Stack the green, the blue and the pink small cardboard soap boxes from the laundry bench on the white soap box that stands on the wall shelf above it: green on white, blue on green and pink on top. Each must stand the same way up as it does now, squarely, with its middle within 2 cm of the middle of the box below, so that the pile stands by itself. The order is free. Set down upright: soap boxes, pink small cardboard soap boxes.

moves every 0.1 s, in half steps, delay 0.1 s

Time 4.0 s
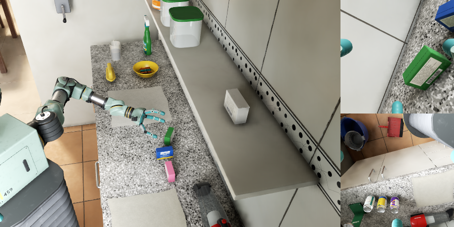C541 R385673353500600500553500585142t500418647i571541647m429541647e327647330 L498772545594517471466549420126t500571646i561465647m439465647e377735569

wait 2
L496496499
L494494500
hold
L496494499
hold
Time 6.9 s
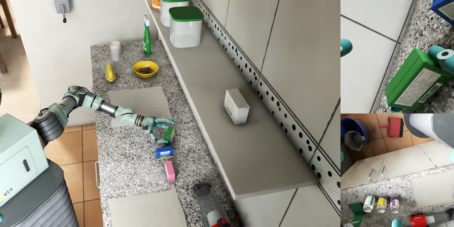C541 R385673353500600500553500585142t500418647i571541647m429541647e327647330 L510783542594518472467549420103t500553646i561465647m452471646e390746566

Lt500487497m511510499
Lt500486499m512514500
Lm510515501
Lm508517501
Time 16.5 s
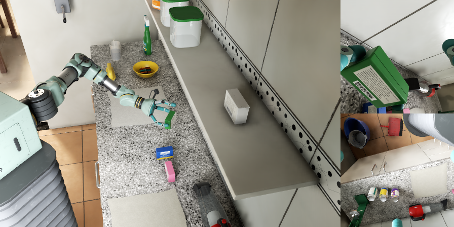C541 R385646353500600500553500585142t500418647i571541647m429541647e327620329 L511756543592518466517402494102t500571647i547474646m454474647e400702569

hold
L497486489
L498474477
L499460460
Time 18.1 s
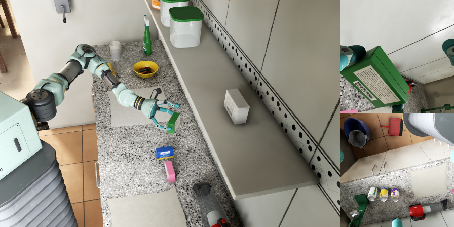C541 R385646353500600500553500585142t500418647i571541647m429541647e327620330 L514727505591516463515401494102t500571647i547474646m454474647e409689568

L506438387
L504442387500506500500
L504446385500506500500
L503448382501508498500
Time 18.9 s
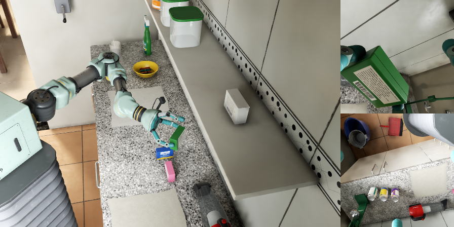C541 R385646353500600500553500585142t500418647i571541647m429541647e327619330 L516707461588515456514401493102t500571647i547474646m454474647e438690555

L488446384
L483440387e596512399
L480434390
L474426395501496498500
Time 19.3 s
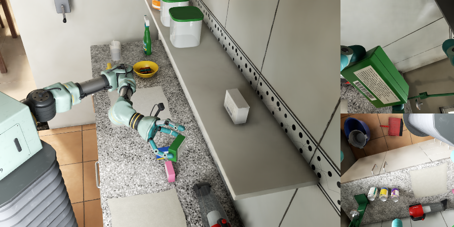C541 R385646353500600500553500585142t500418647i571541647m429541647e327619330 L514698440588515454513401493102t500571647i547474646m454474647e456695539

L473420400501492498500
L469412406501490498500
L469406412498488499500
L469400418498484499500
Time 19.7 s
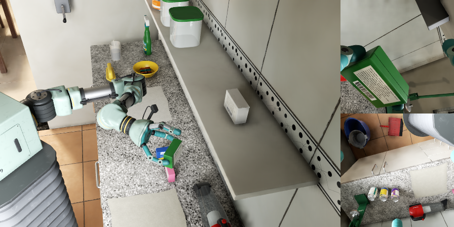C541 R385646353500600500553500585142t500418647i571541647m429541647e326620330 L510683421590515458513401493102t500571647i547474646m454475647e471692515

L474394426500480500500e527420362
L479388436501478498500e509402374
L486382448501474498500e493394386
L498378464500470500500
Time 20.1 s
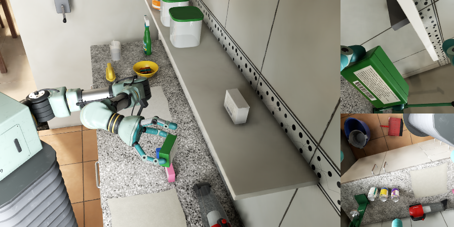C541 R385646353500600500553500585142t500418647i571541647m429541647e326619330 L506664407594515470514401495102t500571647i547474646m454475647e476677489

L512376481499466502500
L529378500499464502500
L545384517500464500500
L560396530500464500500
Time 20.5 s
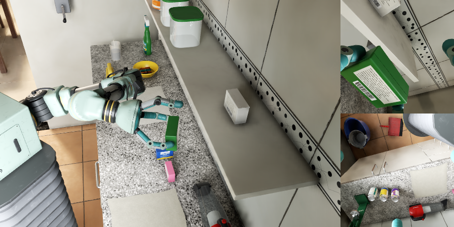C541 R384646352500600500553500585142t500418647i571541647m429541647e326619330 L510641404598516492516401498102t500571647i547474646m454475647e472659473

L568408538500466500500
L569424543500470500500
L567438542498476499500
L562450537498482499500
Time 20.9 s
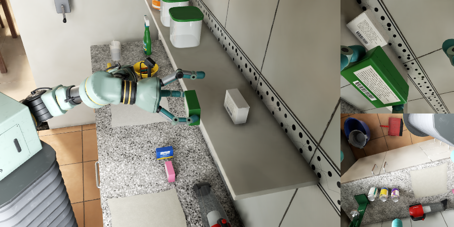C541 R384646352500600500553500585142t500418647i571541647m429541647e326619330 L523625411598517513517401502102t500571647i547474646m454475647e467650465

L556462531501488498500e492494479
L547474526501492498500
L538484519
L527488514
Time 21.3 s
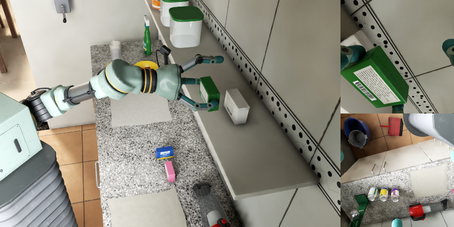C541 R384646352500600500553500585142t500418647i571541647m429541647e326620330 L534618416596518521517402503102t500571647i547474646m454475647e465647462

L512494508
hold
hold
hold
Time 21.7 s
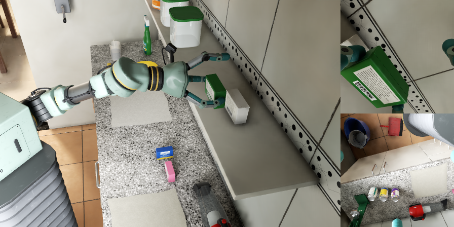C541 R384646353500600500553500585142t500418647i571541647m429541647e326620330 L536618417596517521517401503102t500571647i547474646m454475647e465647462

hold
hold
hold
L496500505
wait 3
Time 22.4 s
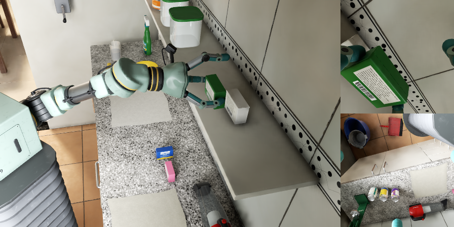C541 R384646353500600500553500585142t500418647i571541647m429541647e326620330 L536618418596517521516401503102t500571647i547474646m454475647e465647462

L512498510499500502500
L528500518
L546502530501500504500
L557504535501500504500
L560506538501500504500
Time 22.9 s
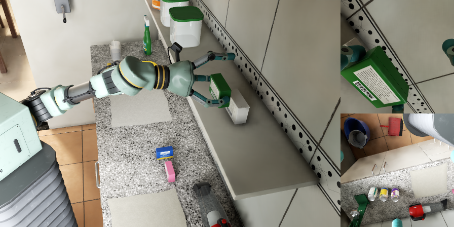C541 R384646352500600500553500585142t500418647i571541647m429541647e326620330 L541618420596518521518402503102t500571647i547474646m454475647e465647463

L555508534499502504500
L542512527
L532518520499502502500
L519518512
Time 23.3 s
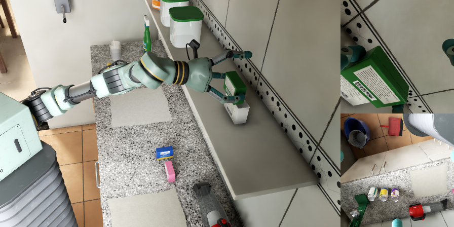C541 R385646353500600500553500585142t500418647i571541647m429541647e326620330 L552620426596521520521402503102t500571647i547474646m454475647e466648464

L508516507
L499510502
hold
hold
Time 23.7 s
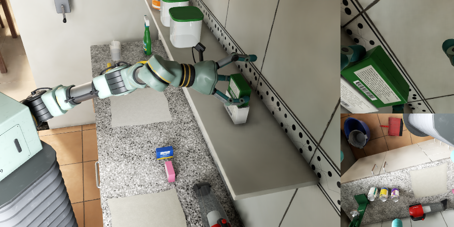C541 R384646353500600500553500585142t500418647i571541647m429541647e326620330 L555624427596522520521402503102t500571647i547475646m454476647e467650465

hold
hold
Li512493500m487492500
Li516490498m482489497
Li518489497m482489497
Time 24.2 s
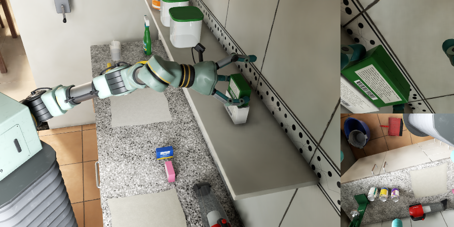C541 R384646353500600500553500585142t500418647i571541647m429541647e326620330 L555624427596522520521402503108t500571647i551472647m450473647e467650465

L497498503i511493498m488493498
Li503497501m497497501
Li498500502m502499502
Lm504501502
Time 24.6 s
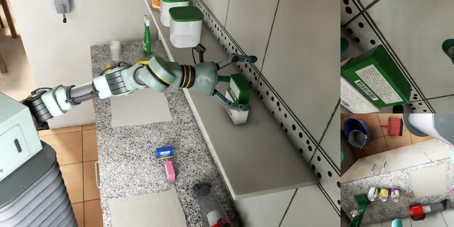C541 R385646353500600500553500585142t500418647i571541647m429541647e326620330 L556624427596522520522402503130t500571647i565464645m435464645e467650465

Li497501501
hold
hold
L478492498
L458486494
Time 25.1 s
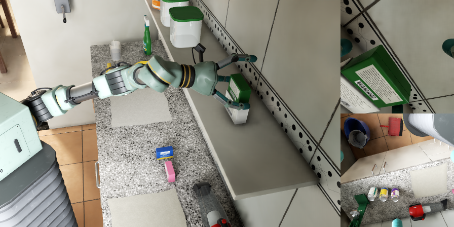C541 R384646353500600500553500585142t500418647i571541647m429541647e326620330 L556624427596522520522402503126t500571647i562465647m438465647e467650465

L432480489
L417478486
L398482479498504501500e497492510
L386494476497510503500e500494515
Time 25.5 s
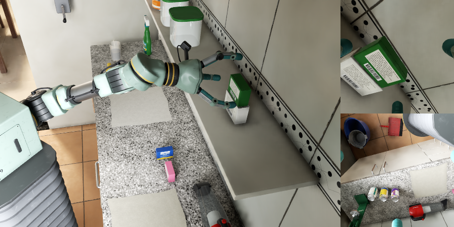C541 R384646353500600500553500585142t500418647i571541647m429541647e326620330 L543621425596521520521402503126t500571647i562465647m438465647e467649467

L381514472496522507500
L385536473493532510500
L393556475493538510500
L404570479493540510500
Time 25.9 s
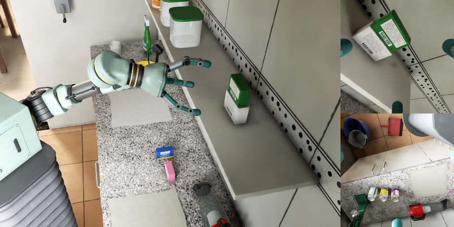C541 R384646352500600500553500585142t500418647i571541647m429541647e326620330 L522625418597525503525403503126t500571647i561465647m438465647e468650473

L418586482494542507500
L431598486494544505500
L452614494496544499500
L470622504495540494500
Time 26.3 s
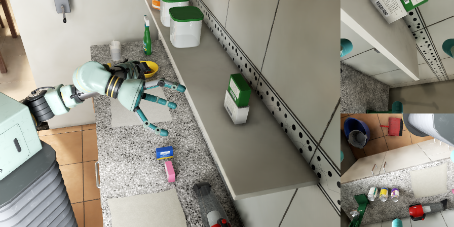C541 R384646353500600500553500585142t500418647i571541647m429541647e326620330 L507641414593527476528404499126t500571647i561465647m438465647e472658484

L490630514495536488500
L505628520494530486500
L513626527494526484500
L518622532493522481500
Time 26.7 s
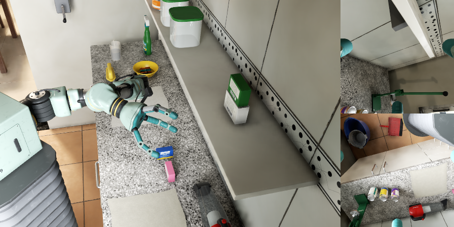C541 R385646353500600500553500585142t500418647i571541647m429541647e326620330 L506666416587519455520402497126t500571647i561465647m438465647e475682499

L516620538495518482500
L517618542497514482500
L514616546496510484500
L511616549498506487500
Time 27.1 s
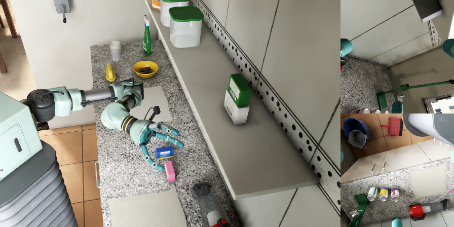C541 R384646353500600500553500585142t500418647i571541647m429541647e326620330 L510689423584508446508400498126t500571647i561465647m438465647e468701520

L505612556501502490500
L499608562504498495500
L490602572505496497500
L483594580506496500500
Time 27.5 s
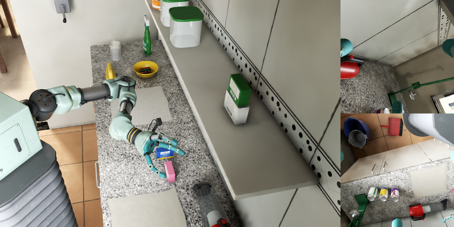C541 R385646353500600500553500585142t500418647i571541647m429541647e326620330 L511710434583504445503400497126t500571647i561465647m438465647e457708535

L480584590506500502500
L478574598505504504500
L480564607503508503500
L480556611504514501500
